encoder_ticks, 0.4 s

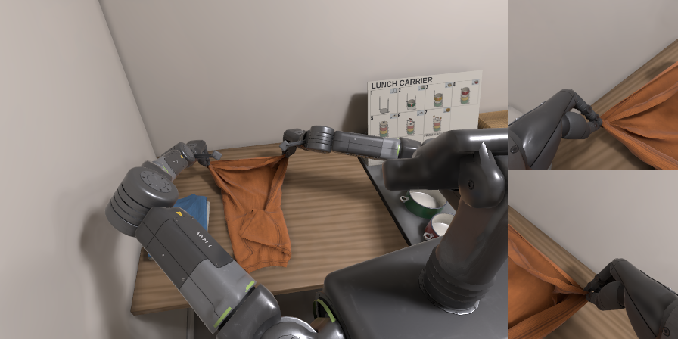R joints 84 21 -81 81 34 -62 70, 673 -37 80, 25 12 -96, 97 1 25, 0, tips 14 40 125, 24 47 125, 2 48 125, -10 43 56, -22 42 51. L joints 117 31 -145 66 -21 9 151, 720 249 82, 23 -15 -96, -92 29 -27, 0, tips 14 -43 124, 23 -45 124, 9 -54 127, -10 -43 56, -22 -42 51. Torso joints 220. Base. Camera -56 278 764, 70 -18 -69, -29 -96 -4
3005,2293,1127,2973,2435,1339,2840,0,14,40,125,24,47,125,2,48,125,-10,43,56,-22,42,51,3377,2401,396,2803,1812,2150,3767,0,14,-43,124,23,-45,124,9,-54,127,-10,-43,56,-22,-42,51,220,0,0,2048

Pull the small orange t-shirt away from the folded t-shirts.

3004,2251,1130,2868,2531,1343,2757,0,17,63,116,20,37,120,5,39,120,-11,42,56,-22,42,51,3330,2326,374,2674,1809,2269,3816,0,18,-64,116,21,-39,121,5,-40,120,-10,-42,56,-21,-41,51,221,0,0,2048
